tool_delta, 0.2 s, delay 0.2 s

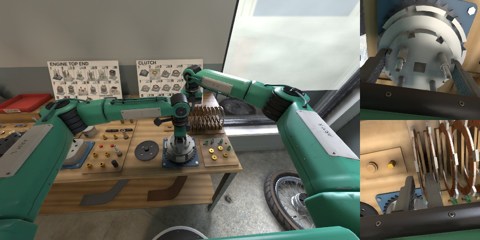R 59 415 572, 0 100 0, 100 0 5, 17. L -2 460 378, 0 100 1, -5 -1 100, 98. Base. Camera 544, 0 65 76, 100 0 0

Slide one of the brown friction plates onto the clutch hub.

R500500500 L502502516500500500482 B500500500
